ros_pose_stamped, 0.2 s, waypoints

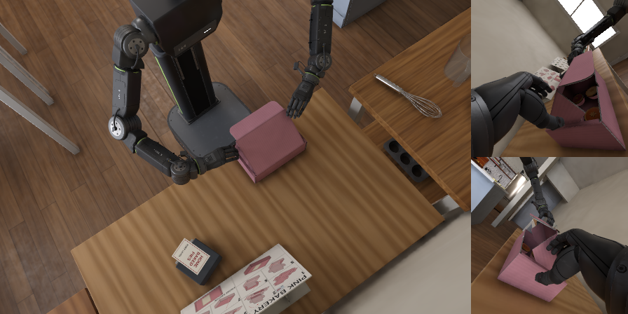R 506 -164 888, 14 60 -79, 18 77 62, 48, tips 12 9 105, 18 70 106, 3 70 105, -11 70 102, -23 72 92. L 535 121 930, 20 -54 -82, -31 76 -58, 54, tips 12 -6 104, 18 -72 105, 3 -72 105, -11 -73 102, -23 -75 91. Base. Camera 978 -372 2122, -34 17 -93, 62 78 -9
right_pose: {position: {x: 0.5059, y: -0.1642, z: 0.8883}, orientation: {x: 0.108, y: 0.939, z: 0.323, w: 0.039}}
right_gripper: {position: 0.0480}
right_thumb: {thumb_x: 0.0123, thumb_y: 0.0091, thumb_z: 0.1049}
right_index: {index_x: 0.0180, index_y: 0.0698, index_z: 0.1055}
right_middle: {middle_x: 0.0033, middle_y: 0.0696, middle_z: 0.1052}
right_ring: {ring_x: -0.0106, ring_y: 0.0703, ring_z: 0.1017}
right_little: {little_x: -0.0233, little_y: 0.0718, little_z: 0.0917}
left_pose: {position: {x: 0.5352, y: 0.1213, z: 0.9301}, orientation: {x: -0.180, y: 0.936, z: -0.299, w: 0.047}}
left_gripper: {position: 0.0535}
left_thumb: {thumb_x: 0.0123, thumb_y: -0.0063, thumb_z: 0.1045}
left_index: {index_x: 0.0177, index_y: -0.0725, index_z: 0.1054}
left_middle: {middle_x: 0.0032, middle_y: -0.0724, middle_z: 0.1052}
left_ring: {ring_x: -0.0108, ring_y: -0.0730, ring_z: 0.1020}
left_little: {little_x: -0.0226, little_y: -0.0750, little_z: 0.0912}
base: {forward: 0.0000, left: 0.0000, turn_left: 0.000}

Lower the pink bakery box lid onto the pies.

right_pose: {position: {x: 0.4940, y: -0.1696, z: 0.8697}, orientation: {x: 0.047, y: 0.944, z: 0.325, w: 0.017}}
right_gripper: {position: 0.0474}
right_thumb: {thumb_x: 0.0127, thumb_y: 0.0096, thumb_z: 0.1047}
right_index: {index_x: 0.0185, index_y: 0.0679, index_z: 0.1056}
right_middle: {middle_x: 0.0038, middle_y: 0.0702, middle_z: 0.1051}
right_ring: {ring_x: -0.0106, ring_y: 0.0705, ring_z: 0.1017}
right_little: {little_x: -0.0234, little_y: 0.0718, little_z: 0.0917}
left_pose: {position: {x: 0.5276, y: 0.1246, z: 0.9790}, orientation: {x: -0.267, y: 0.926, z: -0.263, w: 0.054}}
left_gripper: {position: 0.0540}
left_thumb: {thumb_x: 0.0124, thumb_y: -0.0059, thumb_z: 0.1045}
left_index: {index_x: 0.0177, index_y: -0.0727, index_z: 0.1054}
left_middle: {middle_x: 0.0033, middle_y: -0.0726, middle_z: 0.1052}
left_ring: {ring_x: -0.0108, ring_y: -0.0732, ring_z: 0.1020}
left_little: {little_x: -0.0226, little_y: -0.0751, little_z: 0.0912}
base: {forward: 0.0000, left: -0.0001, turn_left: 0.000}
